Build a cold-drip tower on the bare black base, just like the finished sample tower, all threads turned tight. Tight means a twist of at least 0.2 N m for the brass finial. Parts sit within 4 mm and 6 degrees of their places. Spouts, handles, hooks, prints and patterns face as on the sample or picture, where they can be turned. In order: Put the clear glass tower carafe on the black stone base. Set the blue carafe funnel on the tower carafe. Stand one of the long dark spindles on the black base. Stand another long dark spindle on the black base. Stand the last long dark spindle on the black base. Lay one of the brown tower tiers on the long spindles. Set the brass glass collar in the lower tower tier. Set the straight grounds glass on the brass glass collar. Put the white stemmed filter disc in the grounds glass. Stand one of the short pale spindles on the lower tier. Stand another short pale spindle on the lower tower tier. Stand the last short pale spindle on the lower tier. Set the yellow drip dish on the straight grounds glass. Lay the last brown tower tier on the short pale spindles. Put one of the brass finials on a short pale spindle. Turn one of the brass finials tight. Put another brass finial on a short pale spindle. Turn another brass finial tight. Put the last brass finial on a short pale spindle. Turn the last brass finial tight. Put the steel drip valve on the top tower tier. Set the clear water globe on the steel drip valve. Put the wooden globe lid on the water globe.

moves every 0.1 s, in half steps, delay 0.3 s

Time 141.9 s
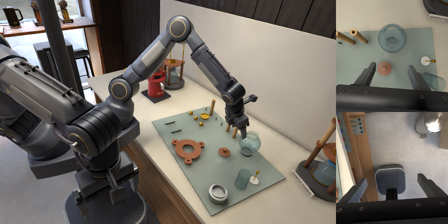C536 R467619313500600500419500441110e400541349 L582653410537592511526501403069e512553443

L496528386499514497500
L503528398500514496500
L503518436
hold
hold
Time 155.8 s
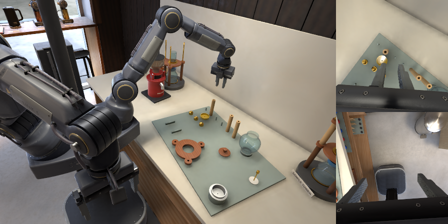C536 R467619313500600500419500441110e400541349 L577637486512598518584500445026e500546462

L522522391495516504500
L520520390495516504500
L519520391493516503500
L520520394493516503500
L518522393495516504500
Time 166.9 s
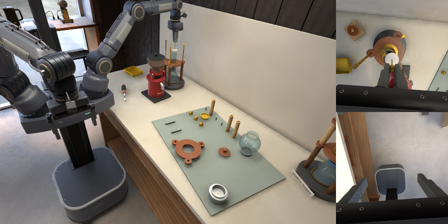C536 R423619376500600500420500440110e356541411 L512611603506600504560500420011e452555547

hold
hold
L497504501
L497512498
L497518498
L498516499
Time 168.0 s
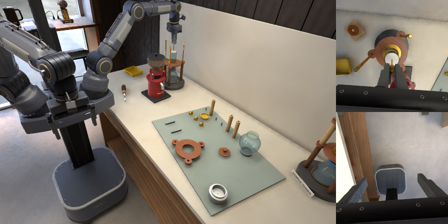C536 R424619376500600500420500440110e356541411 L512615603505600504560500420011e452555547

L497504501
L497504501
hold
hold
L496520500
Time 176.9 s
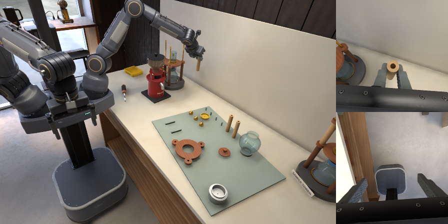C536 R424619375500600500420500440110e356541411 L551619562541572555580500440020e456545518

L458434594500466500500
L458436592500466500500
L457438593500466500500
L457438596500466500500
L457444596502468501500
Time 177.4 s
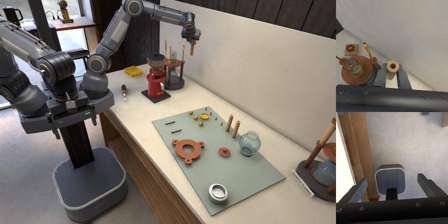C536 R423619376500600500420500440110e356541411 L541603586523572565594500467020e455545522

L459450590503470499500
L472468555501480498500
L487486520
hold
hold
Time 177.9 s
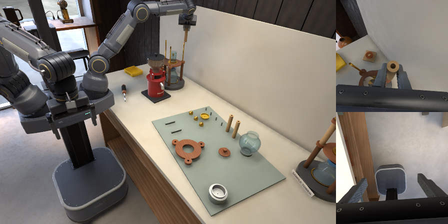C536 R424619376500600500420500440110e356541411 L532590609505572569600500493020e461552528

L494510501
L493522503
L494526501
L496522500
L497514498
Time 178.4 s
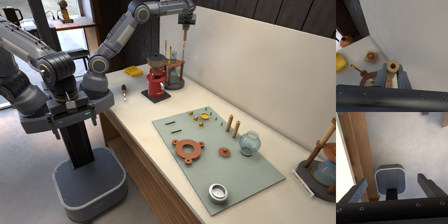C536 R424619375500600500420500440110e356541411 L531592609505572569600500494020e461552528

hold
L497498501500500500500
hold
L497500501
L497514501e498502506
L496528502
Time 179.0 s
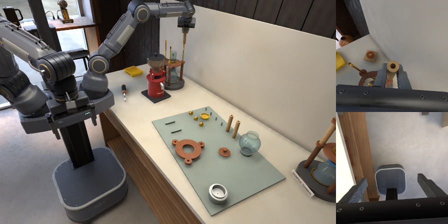C536 R424619375500600500420500440110e356541411 L531596609504572569600500494020e461552527

L493522503
hold
hold
L497498501
L497502501
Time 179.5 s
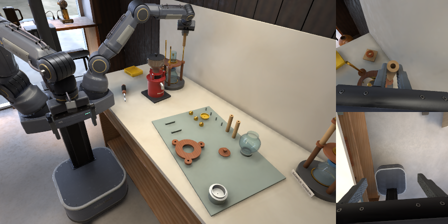C536 R424619376500600500420500440110e356541411 L531600609505572569600500493020e461552528

L497524501
L496546500
L497558501
L497560501
L496560500
L496560500
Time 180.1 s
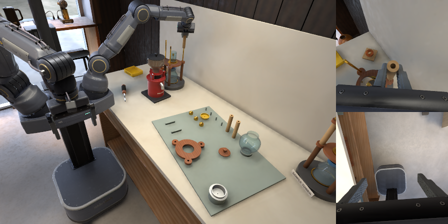C536 R424619375500600500420500440110e356541411 L531607609504572569600500494020e462553528

L496560500
L496558500
L496548500
L497534501
L497516501
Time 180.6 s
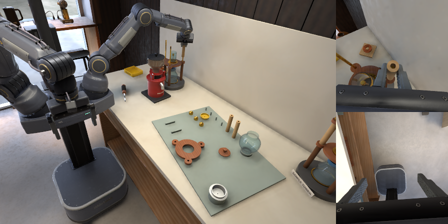C536 R424619376500600500420500440110e356541411 L531623609504572569600500493020e466557528

hold
hold
hold
L496500502500500500512
hold
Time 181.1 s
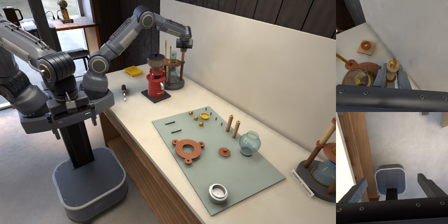C536 R423619375500600500420500440110e356541411 L531630609505572569600500493020e468558528

hold
hold
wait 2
L497484486
L497464465
L502462437
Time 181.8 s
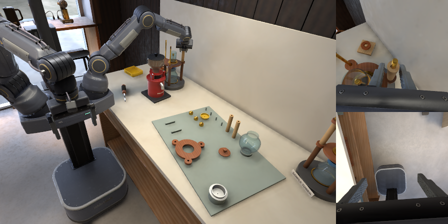C536 R424619376500600500420500440110e356541411 L531630609504572569600500493032e468558528

L516480415
L528502401e503494469
L533516397
L532522399500508500500
L534524398500520500500
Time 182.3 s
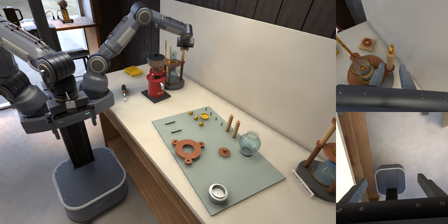C536 R423619375500600500420500440110e356541411 L533625595505572569600500493032e465553521

L535524397500526500500
L534524398500528500500
L537524398500530500506
L538524396498532499500
L536524400498530499500
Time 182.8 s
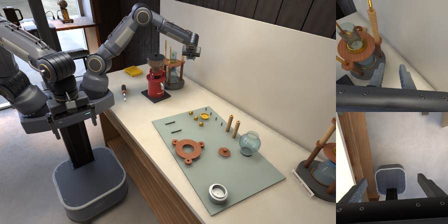C536 R423619375500600500420500440110e356541411 L543631568514572568598500480032e466553512

L534526398500530500500e510510478
L535526397500530500500
L535526397500530500500
L537524395500530500500
L537526395500530500500
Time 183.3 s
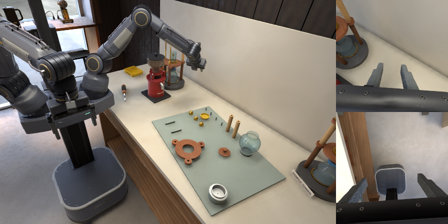C536 R423619375500600500420500440110e356541412 L553638540532572562588500453038e468554505

L537526395498530499500
L535526397498530499500
L535524397498532499500
L533526397500530500500
L534526396500530500500
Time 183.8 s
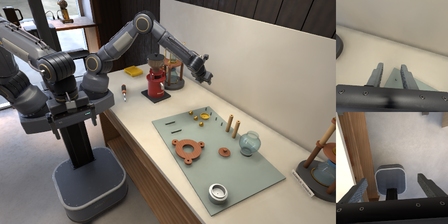C536 R424619375500600500420500440110e356541412 L564646512548572550572500431038e472560495

L535528394500530500500e523540472
L534528396498530499500
L533528397498530499500
L531530396500530500500
L532534395500532500500
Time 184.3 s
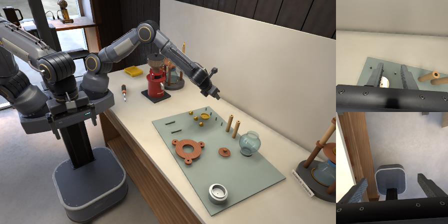C536 R424619375500600500420500440110e356541412 L574653484559572535551500414038e478569487

L523528420498524499500
L509512463499512497500
L501500491
hold
hold
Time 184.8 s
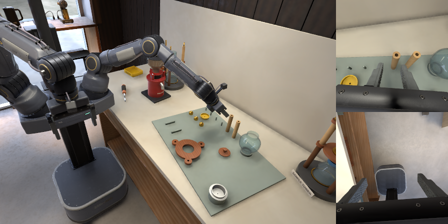C536 R424619375500600500420500440110e356541412 L581662460566572520529500404038e482580480

L526528512
L554556520
L554562523
L536540514
L516516508
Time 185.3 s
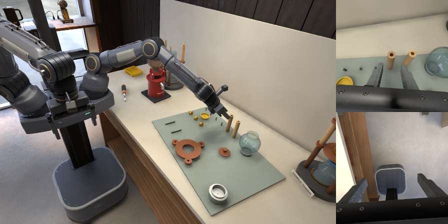C536 R423619375500600500420500440110e356541412 L585665461567572520528500404038e485589480

hold
L499496502
L497498501500500500462
hold
hold
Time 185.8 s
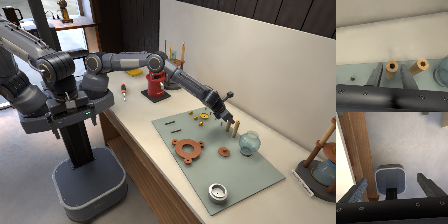C536 R423619375500600500420500440110e356541412 L593673463567572520528500404038e488599481

hold
hold
hold
L497494501
L497482501
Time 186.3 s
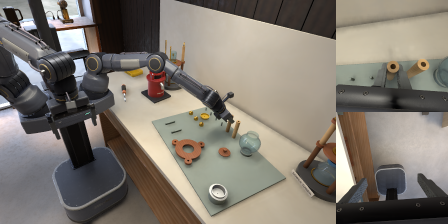C536 R424619375500600500420500440110e356541412 L593673463567572520528500404020e488599481

L497470501
L496464502
L496464502
L497464501
L496466500
L496478500
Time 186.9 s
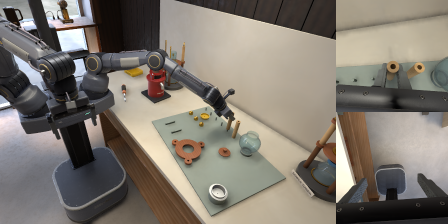C536 R423619375500600500420500440110e356541412 L593667464567572520528500404020e487594482

hold
hold
L476474537500484500500
L455452573500470500500e483432522
L444440595500462500500
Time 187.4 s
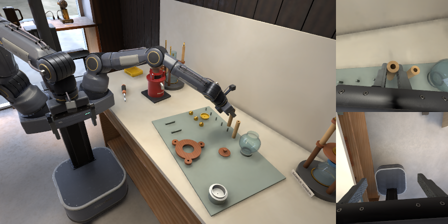C536 R424619375500600500420500440110e356541412 L593663464567572520528500404020e487592482

L442448598500460500500
L442450598500460500500
L442452598500460500500
L441454595502460501500
L441452595502460501500
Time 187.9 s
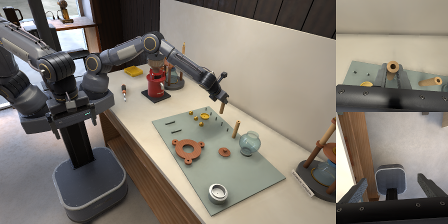C536 R424619376500600500420500440110e356541412 L580651486558572539556499417020e480573488

L440452597500460500500
L438452596500460500500e478464534
L441454593500462500500
L439454594502460501500
L438454596502460501500
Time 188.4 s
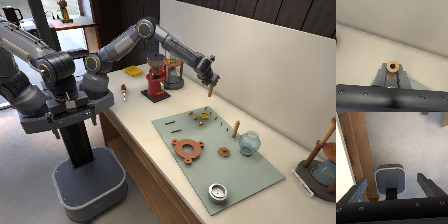C536 R423619376500600500420500440110e356541412 L565639511540572556582499442020e474561495

L438454593500462500500
L440454590500462500500
L439454591500460500500
L439454591500460500500
L438454593500462500500
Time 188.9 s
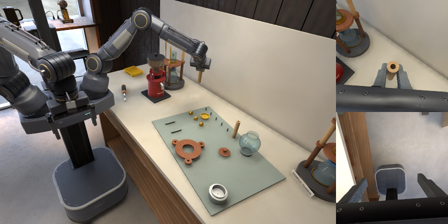C536 R423619376500600500420500440110e356541412 L550628535518572567597500474020e467553503

L439454591500462500500
L441456588500462500500e494496532
L438454589500462500500
L438454589502462501500
L439456587502462501500
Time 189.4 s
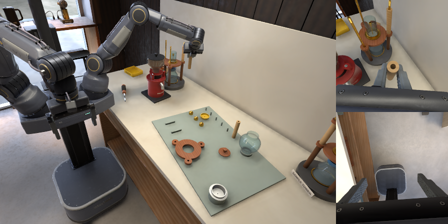C536 R423619375500600500420500440110e356541412 L535616559494572569600500509020e464550511

L440458585500462500500
L438456589500462500500
L438454589500462500500
L442456586500468500500
L442458586500476500500
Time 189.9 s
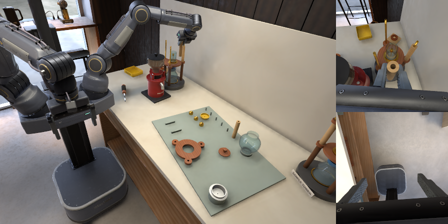C536 R424619375500600500420500440110e356541411 L519605583470572562590500543020e464552518

L443458589502486501500
L444460590
L443462592
L447466587
L466480557
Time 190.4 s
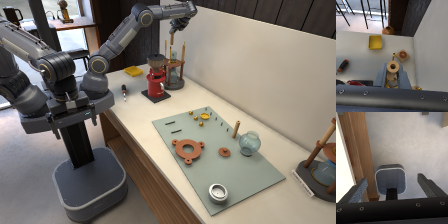C536 R423619376500600500420500440110e356541411 L505594606458572556580501559020e465556528

L486492522
hold
hold
L495510497
L494522498
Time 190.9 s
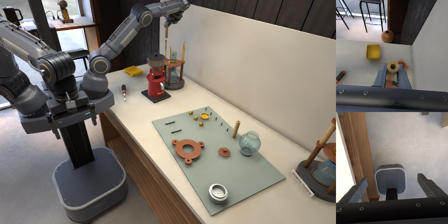C536 R424619375500600500420500440110e356541411 L498590618458572556581500559020e464557534

L496528500
L497524498
L498514499
hold
L497498501498500499500
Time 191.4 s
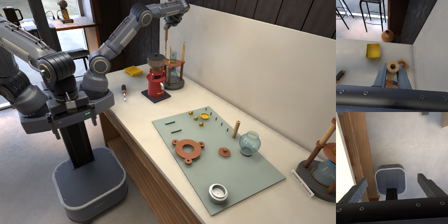C536 R424619376500600500420500440110e356541411 L497595618458571556581500559020e464556532

L496498500
L496502500
L496516500
L497528501
L497522501
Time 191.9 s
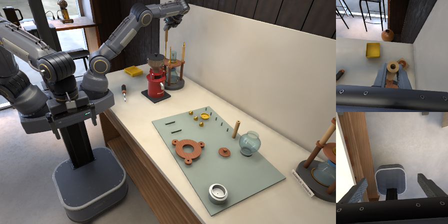C536 R424619376500600500420500440110e356541411 L497596618459572556581500559020e464556532

hold
hold
hold
L499502502
L499488502
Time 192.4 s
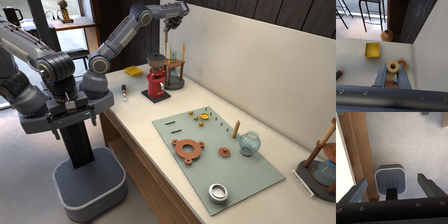C536 R423619375500600500420500440110e357541411 L497598618459571557581500559020e464556532

L499486502
L494490501
L494510501
L496524500e496496502
L497520501
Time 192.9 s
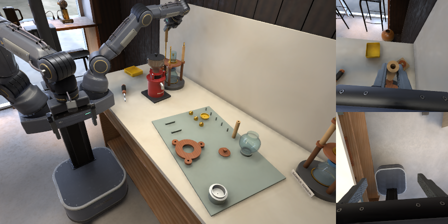C536 R424619376500600500420500440110e356541411 L497597618458572556581501559020e464557533

hold
hold
hold
L496524500
L496548500
L497562498
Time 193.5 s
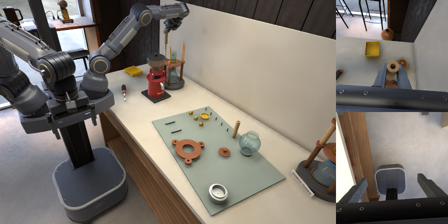C536 R423619375500600500420500440110e356541411 L497600618459572556581501559020e463556533

L498560499
L498560499
L497560498
L497562498
L497558498
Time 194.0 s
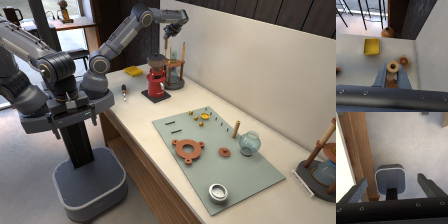C536 R424619376500600500420500440110e356541411 L497613618458572556581501559020e466558533

L498548499
L498534499
L498518499
L498504499
hold
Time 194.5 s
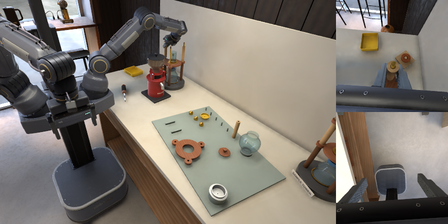C536 R424619376500600500420500440110e356541411 L497628618458572556581500559020e469562533

hold
L497504498
L497510498
L497512498
hold
hold
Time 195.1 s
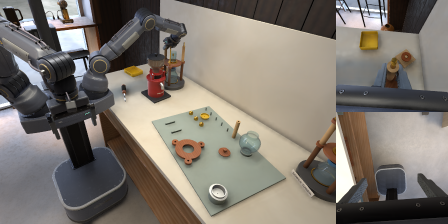C536 R423619375500600500420500440110e357541411 L497630618459572556581500559020e469562533

L498512499498500499512
hold
hold
hold
L494496501
hold
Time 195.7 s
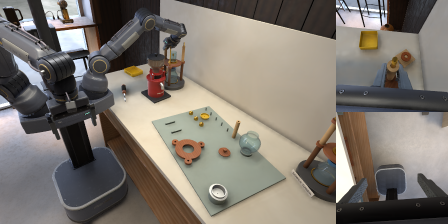C536 R424619376500600500420500440110e357541411 L498632618459572556581500559032e469563533

L502484489
L518462471
L533444452500506500500
L544434438502520501500
L551438428502532501500
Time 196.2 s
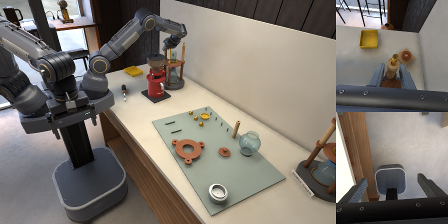C536 R423619376500600500420500440110e356541411 L499628615459572556581500559032e469561531

L555450419502536501500
L556466413502534501500e471464467
L558478406502534501500e475472472
L555490407502534501500
L556500403503536499500
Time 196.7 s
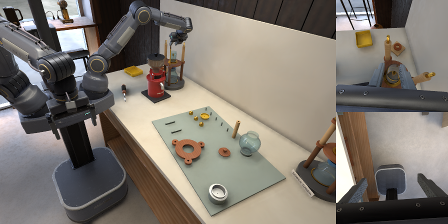C536 R423619375500600500420500440110e356541411 L514614595475571566593500536032e462550521

L554510401503536499500
L553516399502536501500
L553522403500536500506
L552526400501536498500
L550530399501536498500
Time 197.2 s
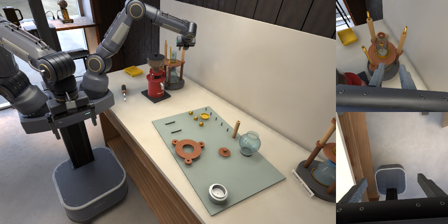C536 R423619375500600500420500440110e356541411 L529615569497569572600500504032e459546514

L548532403503534499500
L549536401503536499500
L549538401501536498500e520516477
L547540402501536498500
L544542405501536498500
